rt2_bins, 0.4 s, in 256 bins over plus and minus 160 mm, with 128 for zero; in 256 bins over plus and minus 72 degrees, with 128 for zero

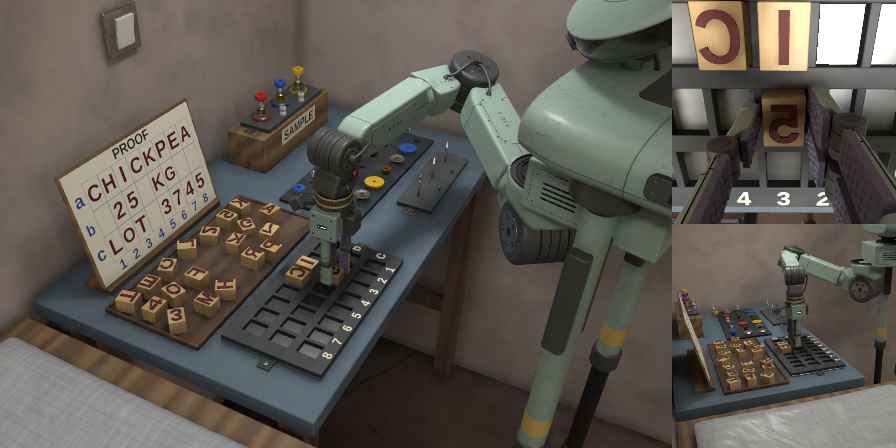R 529 167 36, 0 0 -100, 26 -96 0, 32. Base. Camera -145 913 852, 54 -61 -58, -74 -68 2

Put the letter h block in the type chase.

0 129 129 143 128 128 127 187 128 128 128
